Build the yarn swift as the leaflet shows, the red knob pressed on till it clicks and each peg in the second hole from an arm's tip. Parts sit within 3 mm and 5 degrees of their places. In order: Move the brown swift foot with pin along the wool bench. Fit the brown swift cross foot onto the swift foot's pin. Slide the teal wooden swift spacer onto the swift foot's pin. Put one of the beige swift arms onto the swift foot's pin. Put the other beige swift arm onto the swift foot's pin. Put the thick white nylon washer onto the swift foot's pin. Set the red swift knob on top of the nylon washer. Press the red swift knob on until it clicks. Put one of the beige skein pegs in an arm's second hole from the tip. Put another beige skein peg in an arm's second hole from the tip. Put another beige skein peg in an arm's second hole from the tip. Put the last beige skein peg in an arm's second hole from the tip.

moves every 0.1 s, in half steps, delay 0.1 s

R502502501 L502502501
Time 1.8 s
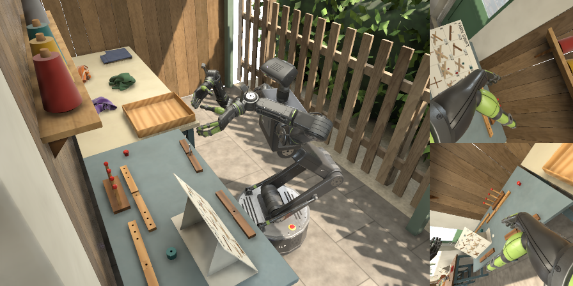C537 R480716641521506402411543484096t515488623i521606624m504606625r487607622l472604602e518772714 L485670522401502511509468594096t515512623i521394624m504394625r487393622l472396602e600677508

R502498501 L502498501
R500490500e498486499 L502490501e500488500
R500480500e500474500 L500478500e500474500
R500468500e500464500 L500468500e500464500
R502460501e497456501 L502460501e499458502
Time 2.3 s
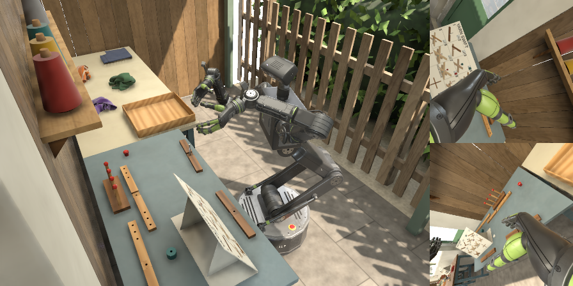C537 R480712640521506402411543484096t515488623i521606624m504606625r487607622l472604602e518769713 L485666522401502511509468594096t515512623i521394624m504394625r487393622l472396602e600675508

R502450501e493450501 L501450503e500454504
R502452501e493450501 L501452503e500454504
R501460503e497456501 L502460501e501458503
R499462502e498458499 L501462498e500460500
R500462500e498458499 L500460500e500458500
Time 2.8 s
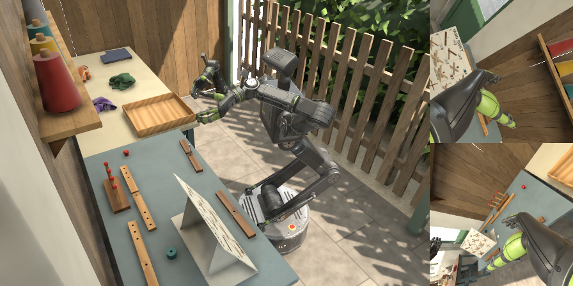C537 R480699641521506402411543484096t515488623i521606624m504606625r487607622l472604602e517757714 L485653522401502511509468594096t515512623i521394624m504394625r487393622l472396602e600663509

R503460499e498456499 L502460501e500458500
R502462501e500458500 L502462501e500458500
R502462501e500458500 L502462501e500458500
R502462501e500458500 L502462501e500458500
R502458501e497456501 L502458501e502456501
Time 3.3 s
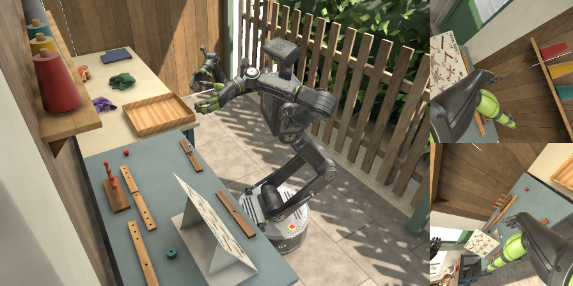C537 R480687640521506402411543484096t515488623i521606624m504606625r487607622l472604602e517746713 L485642522401502511509468594096t515512623i521394624m504394625r487393622l472396602e600651509

R502460501e497456501 L502460501e502458501
R502464501e500460500 L504462502e500460500
R502462501e500458500 L504462502e500460500
R502460501e498456499 L502460501e500458500
R504460502e500458500 L503460499e500458500
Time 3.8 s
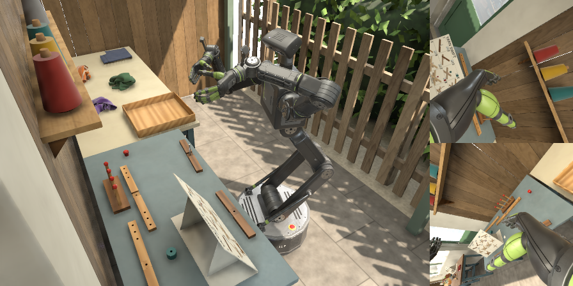C537 R480677640521506402411543484096t515488623i521606624m504606625r487607622l472604602e517734714 L485632522401502511509468594096t515512623i521394624m504394625r487393622l472396602e600640509

R504466502e503462499 L503466499e501460498
R502476501e507470499 L504476502e499464497
R502488501e504482500 L504486502e499478497
hold
hold
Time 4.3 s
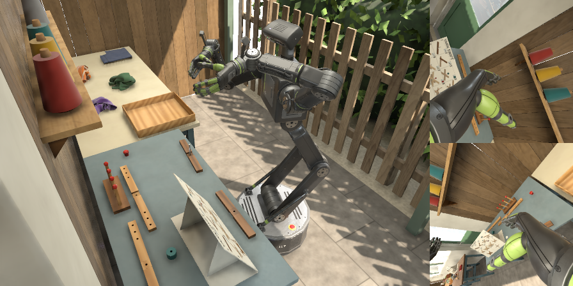C537 R480669641521506402411543484096t515488623i521606624m504606625r487607622l472604602e518726714 L485624522401502511509468594096t515512623i521394624m504394625r487393622l472396602e600631508

hold
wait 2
Rm500499500
Ri498500500m500488501r500494501l500499500
Ri496500500m500457488r500467498l502482507
Ri495500500m502442464r502438474l505451500
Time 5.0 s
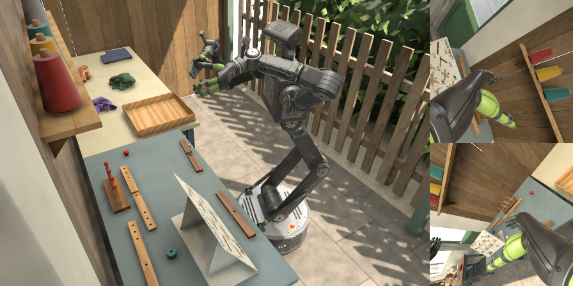C537 R480669641521506402411543484096t515488623i520606624m504598626r487603622l472603603e518726714 L485623522401502511509468594096t515512623i521394624m504394625r487393622l472396602e600631508

Rm502456455r502445453l507438474
Ri498500500m502481466r503470452l505457455
Rm501495485l503484459
Rm500498493l500499480
Rm500500495
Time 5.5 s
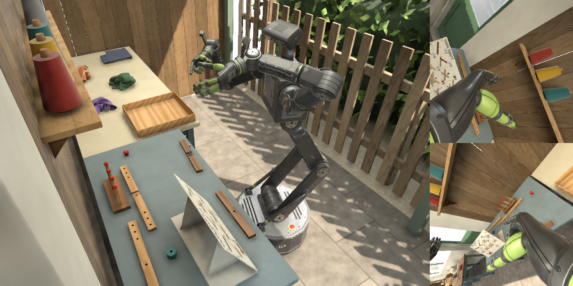C537 R480669641521506402411543484072t515488623i516605624m506544579r490540572l478538567e518726714 L485623522401502511509468594096t515512623i521394624m504394625r487393622l472396602e600631508

R503500499r500500498l501500498
R505500498498498499500l501501499
R512500495494496494500r500500498
R516500491491494488500r500500498e504504502
R522500485486490483500e506504506
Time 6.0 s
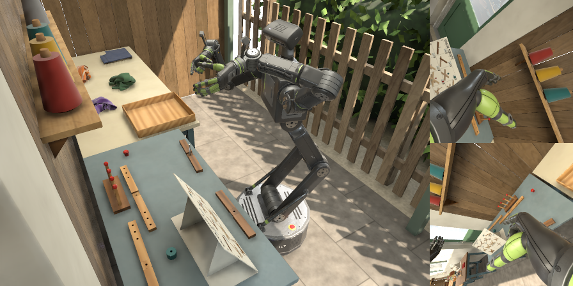C537 R481669640522504403412544482072t515488623i515605624m506544574r490540568l479539560e518726713 L485623522401502511509468594096t515512623i521394624m504394625r487393622l472396602e600631508

R528498483482486479500e508508502
R535496483478482474500r500501499e509512500
R539494483474480468500e512512500
R541490484474478460500e513514501
R544486486471474452500e515514501
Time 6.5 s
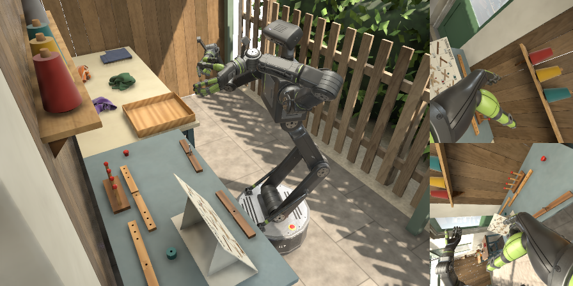C537 R491666635535477409432560458072t515488623i515606624m506544574r490540566l479539560e521729714 L485623522401502511509468594096t515512623i521394624m504394625r487393622l472396602e600631508

R545484488468472446500e520518502
R543480496466470438500e521520503
R538478502467466432500e522520501
R530476507466462424500e524520502
R522476514466460417500e527522501
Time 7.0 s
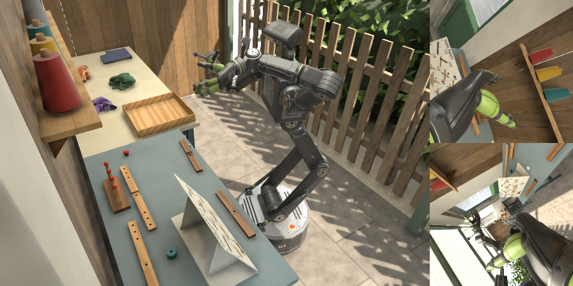C537 R501660634532436430481568429072t515488623i515606624m506544574r490540566l479539560e527734715 L485623522401502511509468594096t515512623i521394624m504394625r487393622l472396602e600631508

R510478519467458411500e531524501
R496482523467454406500e531522501
R483490527467450402500e533520502
R467500527470448397500e533520502
R449510522468446391500e531518501
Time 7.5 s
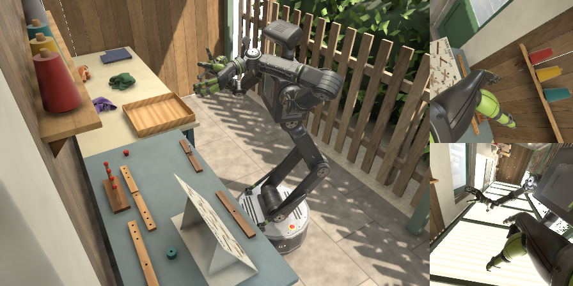C537 R497653641475412459566516426072t515488623i515606624m506544574r490540566l479539560e536740716 L485623522401502511509468594096t515512623i521394624m504394625r487393622l472396602e600631508

R431526517466446388500e528516499
R414548507467446381500e523514499
R399572492470450376500e514508499
R396592477475458379500e504504497
R402608467482466387500
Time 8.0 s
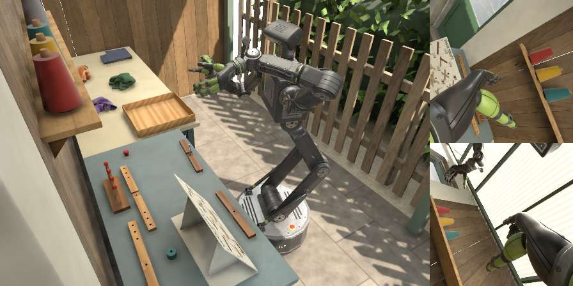C537 R472668641420466450553420470072t515488623i515606624m506544574r490540566l479539560e543744716 L485623522401502511509468594096t515512623i521394624m504394625r487393622l472396602e600631508

R416616463491474397500
R433620461496480404500
R449622460502486410500
R466620463505488416500
R481618469508490422500e476490494
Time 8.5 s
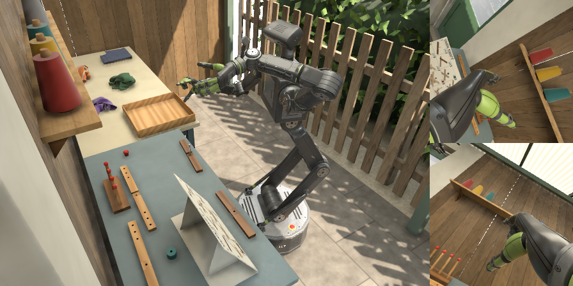C537 R453703629435538434469408478072t515488623i515606624m506544574r490540566l479539560e539742716 L485623522401502511509468594096t515512623i521394624m504394625r487393622l472396602e600631508

R496612475511492426500e477490492
R509604480511494431500
R517596486512496436500
R523586492514496441500
R527574497514496446500
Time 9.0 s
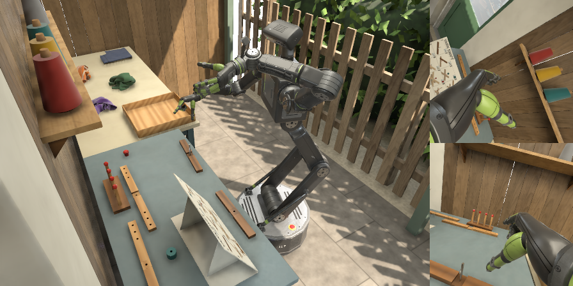C537 R456734624478575438421449467072t515488623i515606624m506544574r490540566l479539560e534740714 L485623522401502511509468594096t515512623i521394624m504394625r487393622l472396602e600631508

R529564502514498453500
R529554505513498459500e484484505
R527546506512498466500
R524536506510498474500
R520526504507500479500
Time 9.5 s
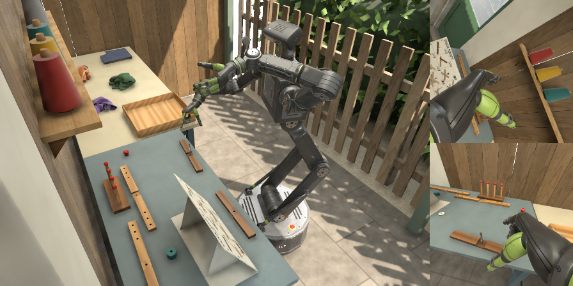C537 R464750625512585448408489461072t515488623i515606624m506544574r490540566l479539560e530737714 L485623522401502511509468594096t515512623i521394624m504394625r487393622l472396602e600631508

R516518504505500482500
R511512504503500490500
R506506501502500496500
hold
hold
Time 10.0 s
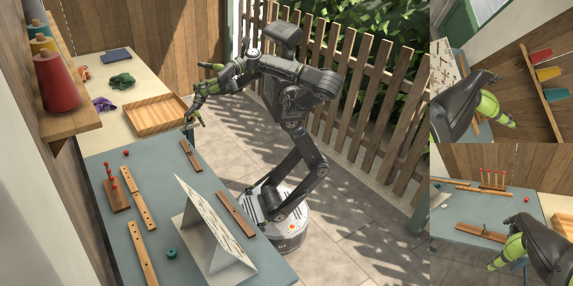C537 R468753626521585451408500462072t515488623i515606624m506544574r490540566l479539560e529736714 L485623522401502511509468594096t515512623i521394624m504394625r487393622l472396602e600631508

R500502500t500501500i500499500
R491512491t500512501i500489501
R482524479t500512501i500488501
R474536468t500515501i500485501
R468544462t500513500i500486500
R465546460t500513500i500487500
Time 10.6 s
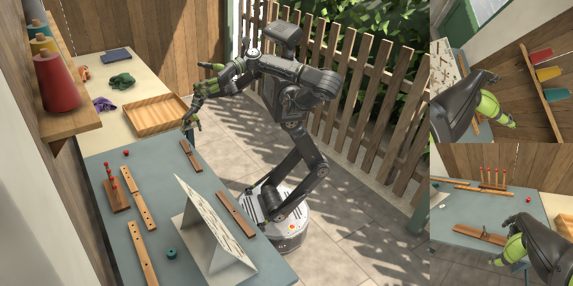C537 R464758621521585451408500461053t515501624i516592625m506544574r490540566l479539560e527738708 L485623522401502511509468594096t515512623i521394624m504394625r487393622l472396602e600631508

R468542462t500507500i500494500l500500499
R477534471502500501500t501521498i501481498m500500498r500500497l500500498
R484524480t500503500i500495500m500499500r500500499l500499500
R492514489t501517497i501483497m500499498r500500498l500500499
R498506499499500502500t499492501i499509501m500500501r500500501l500500501
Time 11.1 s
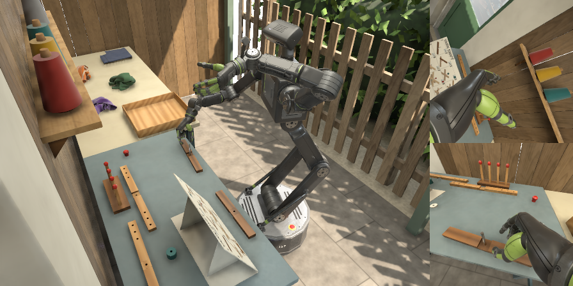C537 R456768612521585452408500461020t516522624i516571624m506544573r490540565l479539559e522740697 L485623522401502511509468594096t515512623i521394624m504394625r487393622l472396602e600631508

hold
Rt499490501
Rr500500501
R502500501
hold
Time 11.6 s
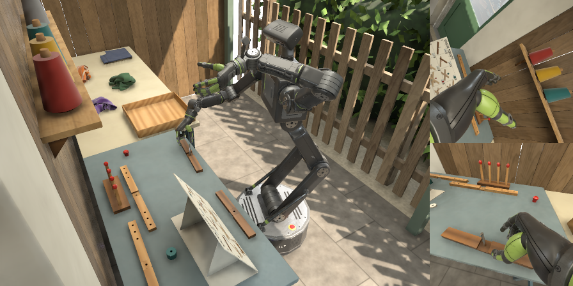C537 R455768611520585451408500461032t515515624i515579625m506544574r490540566l478539560e522740697 L485623522401502511509468594096t515512623i521394624m504394625r487393622l472396602e600631508

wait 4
R503502504
hold
hold
hold
R506518497
R512536491
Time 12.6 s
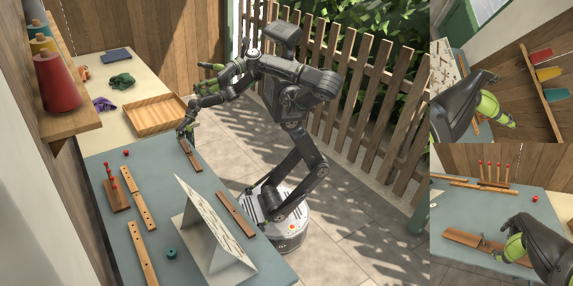C537 R455769612520585451408500461032t515515624i515579625m506544574r490540566l478539560e523740697 L485623522401502511509468594096t515512623i521394624m504394625r487393622l472396602e600631508

R513544489
R509544491500500500500
R509542496
R506534497
R503518499
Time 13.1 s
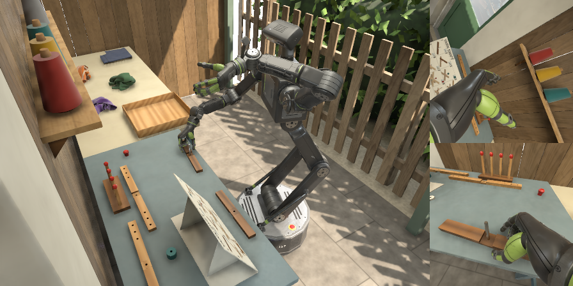C537 R458780609521585451408500461032t515515624i515579625m506544574r490540566l478539560e526743695 L485623522401502511509468594096t515512623i521394624m504394625r487393622l472396602e600631508

hold
hold
R502504501
R502506501
R502508501
R501508503
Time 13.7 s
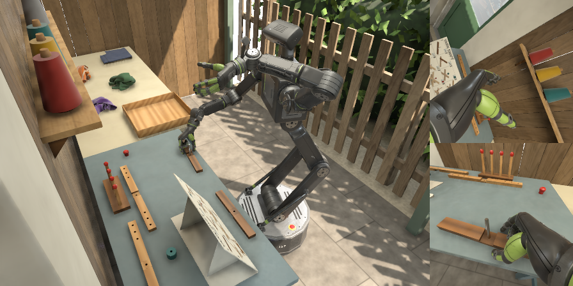C537 R458782609521585451408500461032t515515624i515579625m506544574r490540566l478539560e526744694 L485623522401502511509468594096t515512623i521394624m504394625r487393622l472396602e600631508

R501508503
R502508501
R502500501
Rt499500500
hold
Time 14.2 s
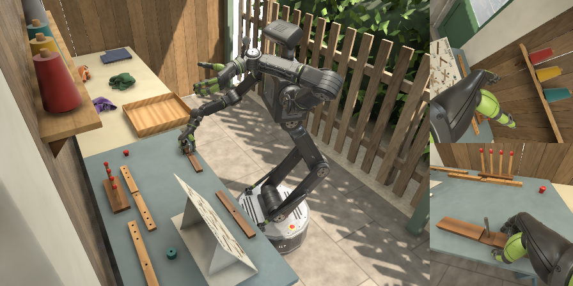C537 R458782609521585451408500461032t515515624i515579625m506544574r490540566l478539560e526744694 L485623522401502511509468594096t515512623i521394624m504394625r487393622l472396602e600631508

hold
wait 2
Rt500505500i500495500
hold
Rt500505500i500495500
Rt500504500i500495500
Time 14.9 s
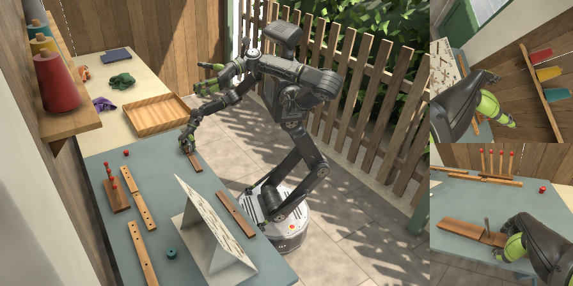C537 R458782609521585451408500461027t515517624i515576625m506544574r490540566l478539560e526744694 L485623522401502511509468594096t515512623i521394624m504394625r487393622l472396602e600631508

Rt500504500i500495500
Rt500504500i500495500
Rt500504500i500495500
Rt500499500i500497500
Rt500512498i501487497m500500499r500500499l501500499
R504502502t502529491i504471490m500500497r500500497l501500497
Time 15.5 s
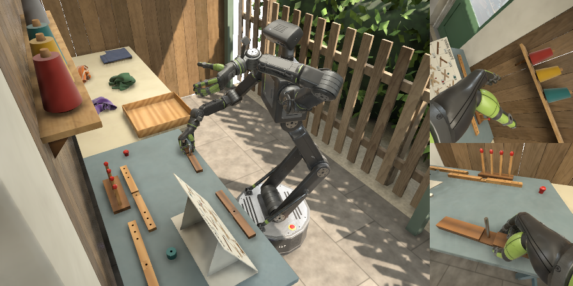C537 R458782609521585451408500461021t515521625i515570626m506544574r490540566l478539560e526744694 L485623522401502511509468594096t515512623i521394624m504394625r487393622l472396602e600631508

Rt505544481i507459479
Rt505544480i508459478m500500497r500500497l501500497
Rt505544479i508457477m500500497r500500497l501500498
Rm500500497l501500498
Rt505543480m500500497r500500497l500500498
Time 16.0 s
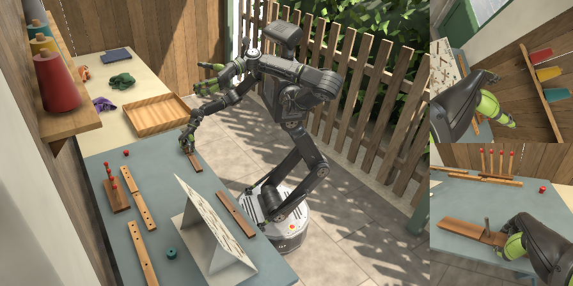C537 R458782609521585451408500461016t515525624i515569625m506544569r490540562l479539556e526744694 L485623522401502511509468594096t515512623i521394624m504394625r487393622l472396602e600631508

Rm500500497l500500498
hold
R500500500i508455477m500500497r500501497l500501498
R500494500
R499484502
R498464504498502499500m500501498r500501499l500501499
